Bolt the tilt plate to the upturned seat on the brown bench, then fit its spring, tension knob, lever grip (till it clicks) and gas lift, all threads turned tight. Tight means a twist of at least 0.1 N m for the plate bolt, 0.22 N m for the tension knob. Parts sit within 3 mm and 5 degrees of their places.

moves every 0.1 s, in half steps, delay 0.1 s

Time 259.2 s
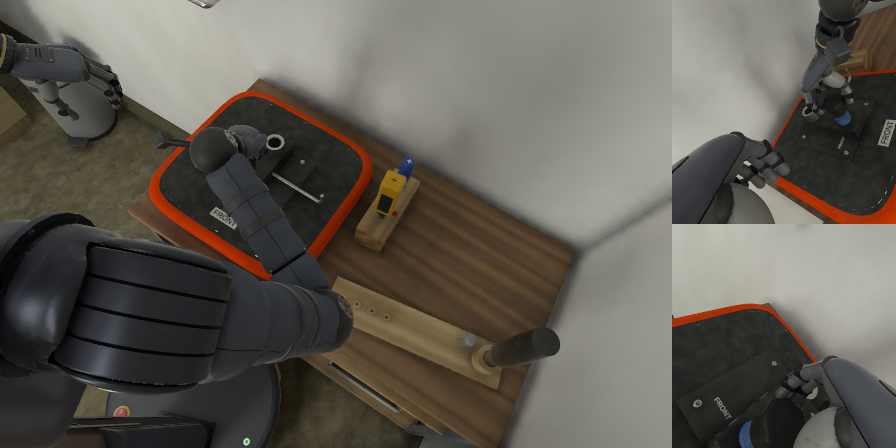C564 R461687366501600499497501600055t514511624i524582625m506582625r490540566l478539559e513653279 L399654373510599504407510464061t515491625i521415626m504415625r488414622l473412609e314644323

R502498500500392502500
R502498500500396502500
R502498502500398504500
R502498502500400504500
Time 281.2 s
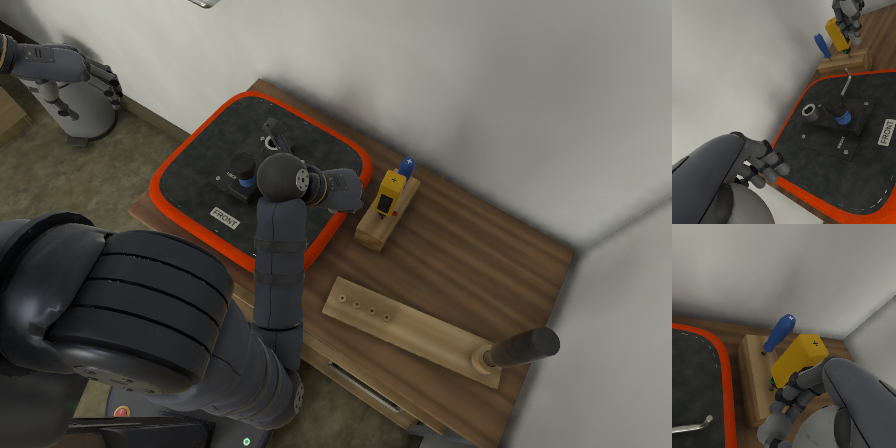C564 R509676342496599509591500541017t515530624i524562625m506562625r490543556l478542551e486665254 L399654373510599504407510464061t515491625i521415626m504415625r488414622l473412609e314644323

R486486543500464500500
R486488541500464502500t504527490i496483494
R486494541502464502500
R486504537502468500500
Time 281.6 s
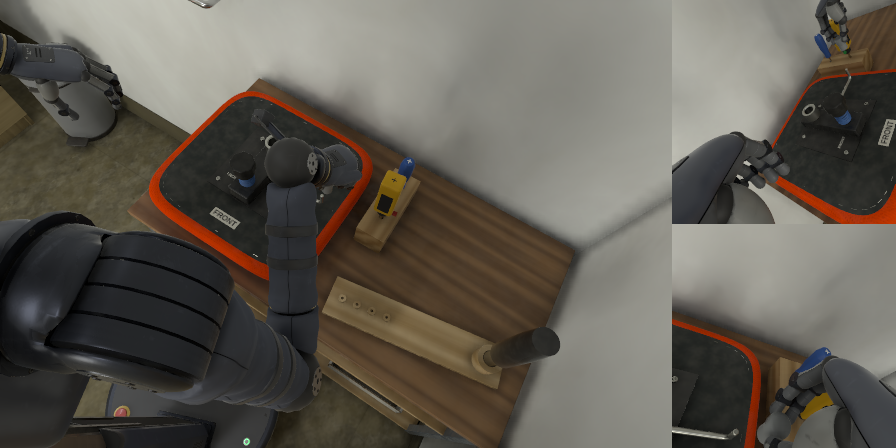C564 R506674351493599507576501565017t515530624i523563626m506562625r490543556l478542551e492664259 L399654373510599504407510464061t515491625i521415626m504415625r488414622l473412609e314644323

R491522523500480500500
R496536508
R498526500
R500510498502500500500
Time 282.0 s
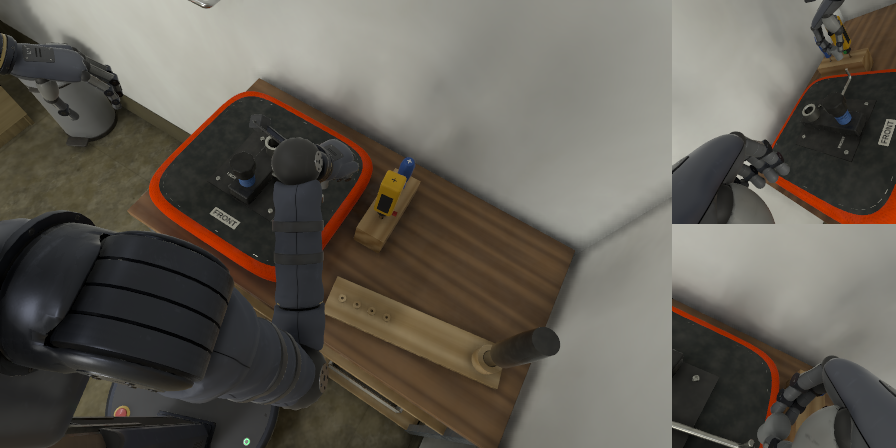C564 R504679355492600506568501574017t516530624i522563626m505561625r490543556l478542551e494663260 L399654373510599504407510464061t515491625i521415626m504415625r488414622l473412609e314644323

hold
Rt502527490i499483494m500488495
R500502500
R500516500502500502500
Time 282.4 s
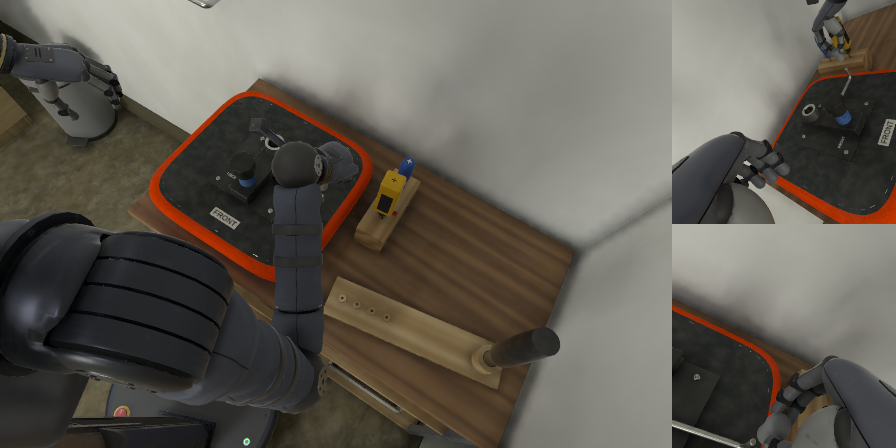C564 R504680355492599507568500574017t516530624i524562626m506561625r490543556l478542551e494663259 L399654373510599504407510464061t515491625i521415626m504415625r488414622l473412609e314644323

R500532498504500504500
R502536498t502526490i497485494m500489495
R502532498502500502500t502525491
R500524500t502524492
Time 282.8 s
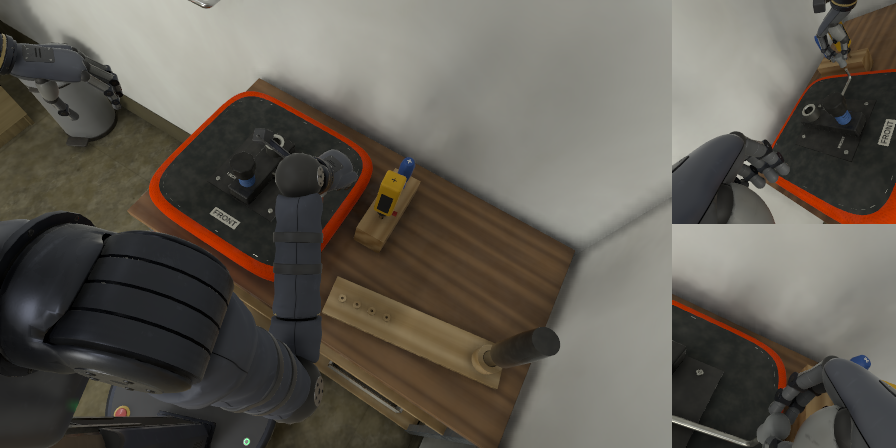C564 R504686355491599509567500574017t515530624i525562625m506562625r490543556l478542551e493663256 L399654373510599504407510464061t515491625i521415626m504415625r488414622l473412609e314644323

R500518500502500500500i497486495m500490496
R500512500
R500510500
Rt503526491
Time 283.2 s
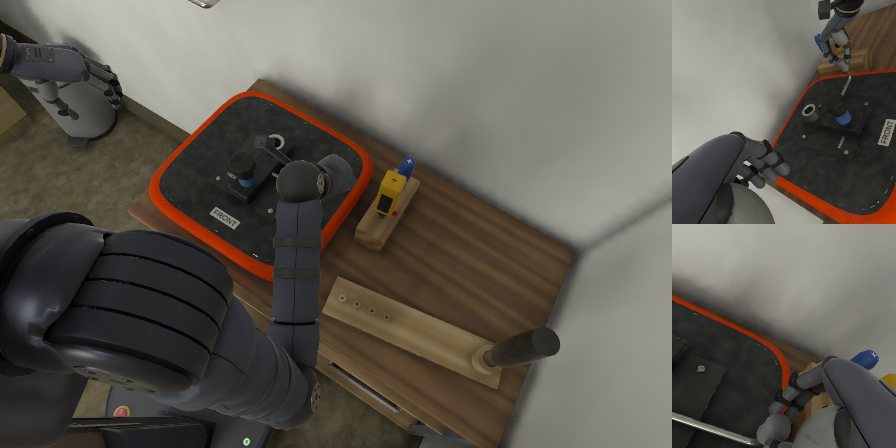C564 R504689355491599510567499574017t515529624i524561625m507562625r490543556l478542551e492663254 L399654373510599504407510464061t515491625i521415626m504415625r488414622l473412609e314644323

R500508498
Rt503528489i497485494m499489495
hold
hold
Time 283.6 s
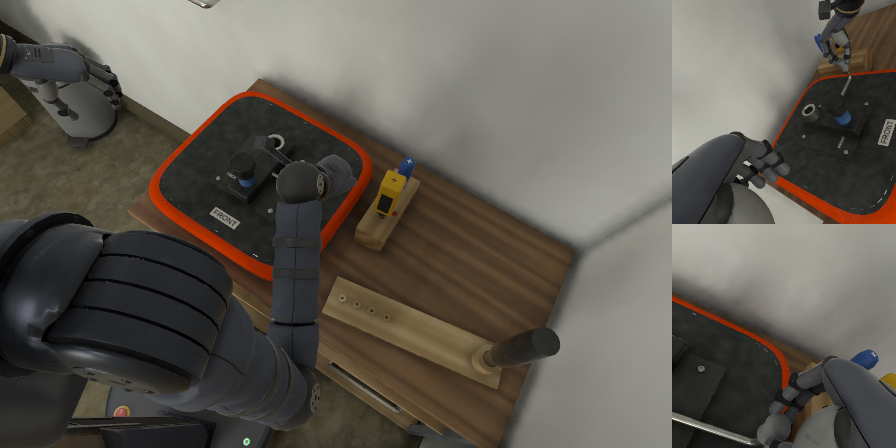C564 R504689355491599510567499574017t515529624i524562625m507562625r490543556l478542551e492663254 L399654373510599504407510464061t515491625i521415626m504415625r488414622l473412609e314644323

R500502500496500500500t504529489i497484494m499488495
R500496500494500500500m499487495
R500496500t504530488
Rt504529489
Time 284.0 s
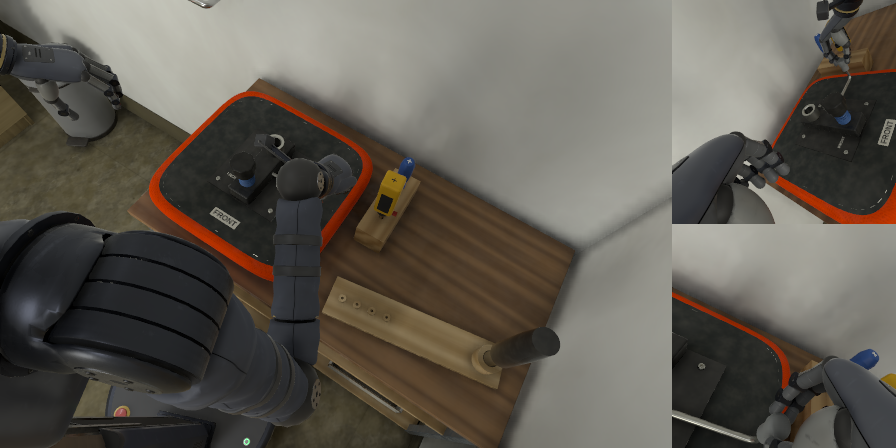C564 R504689355490599508568501574017t515530624i524562625m507562625r490543556l478542551e492663255 L399654373510599504407510464061t515491625i521415626m504415625r488414622l473412609e314644323

hold
Rt504527490i497485494m499488495
Rt503526490m499489495
R502500500t503525491
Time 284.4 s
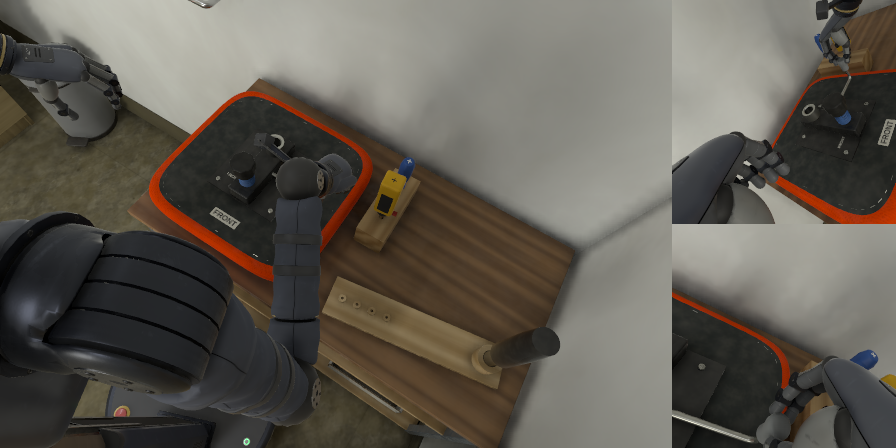C564 R504689355490599508567501574017t515529624i524562625m506562625r490543556l478542551e492663255 L399654373510599504407510464061t515491625i521415626m504415625r488414622l473412609e314644323

Ri497486495
R502500498t503526490i497485494
hold
Rt503528489m500489495
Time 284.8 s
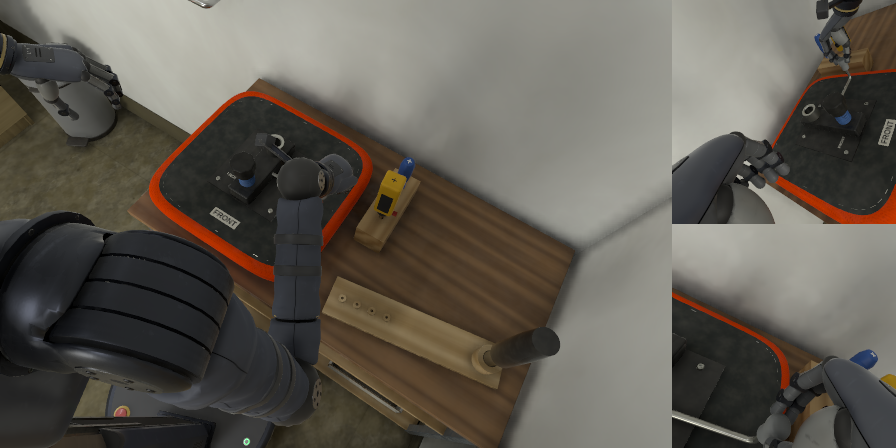C564 R505689355490599508567501574017t515529624i523562625m506562625r490543556l478542551e492663255 L399654373510599504407510464061t515491625i521415626m504415625r488414622l473412609e314644323

hold
Rt504529489i498483494m500488495
R498500500
R496500502
Rt503529489
R500500500t503527490i498484494
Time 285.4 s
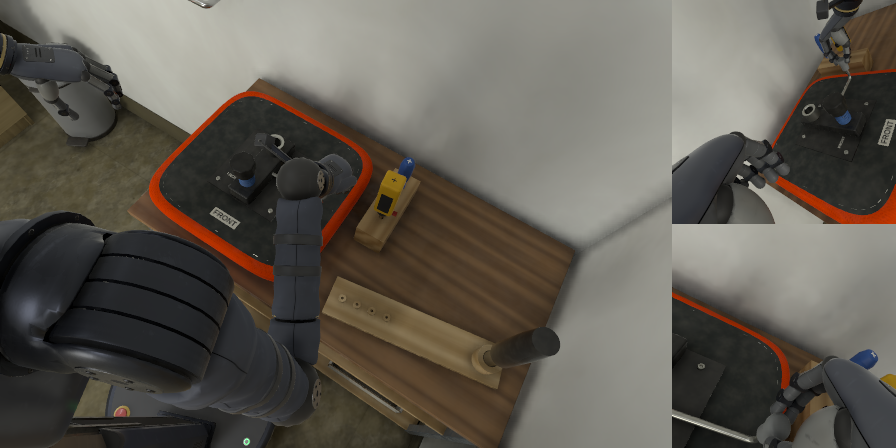C564 R504689355490599508567501574017t515530624i523562625m506562625r490543556l478542551e492663255 L399654373510599504407510464061t515491625i521415626m504415625r488414622l473412609e314644323

hold
hold
Rt502526490i498485494m500489495
R500502498
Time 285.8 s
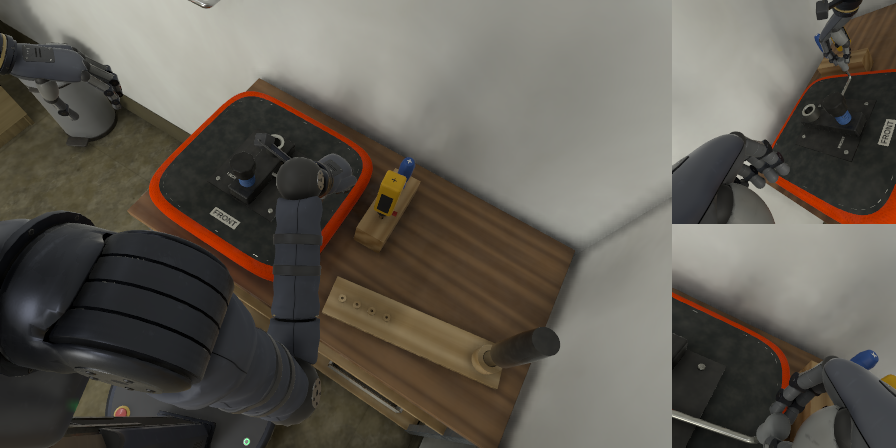C564 R504689355490599508567501574017t515530624i523562625m506562625r490543556l478542551e492663255 L399654373510599504407510464061t515491625i521415626m504415625r488414622l473412609e314644323

Rt502526491
R500504500
hold
hold
